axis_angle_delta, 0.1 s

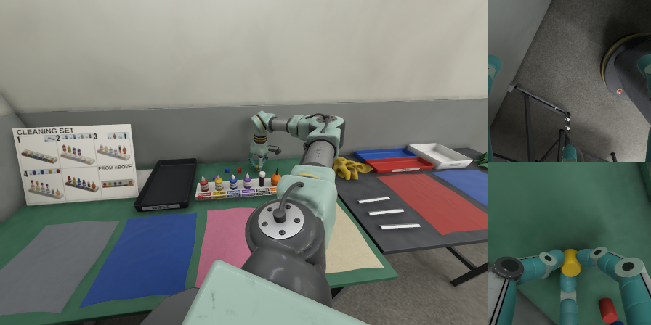R 224 -722 21, 0 0 -100, 55 83 0, 13, tips 0 -14 146, 13 9 146, -13 6 146. L 524 330 238, 0 0 -100, 0 -100 0, 142, tips 0 82 147, 71 -41 147, -71 -41 147. Base. Head -69 35. Camera 55 -84 520, 29 -76 -58, -93 -36 0

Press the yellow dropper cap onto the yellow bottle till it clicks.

right position: 0.0 0.0 0.1; gripper: 0.0; thumb: 0.0 1.8 -1.0; index: -2.1 -1.3 -1.5; middle: 2.4 -1.0 -1.5
left position: 0.0 0.0 0.0; rotation: -0.85 -0.52 0.07 0.1
base: 0.0 0.0 0.0
head: 0.1 0.0
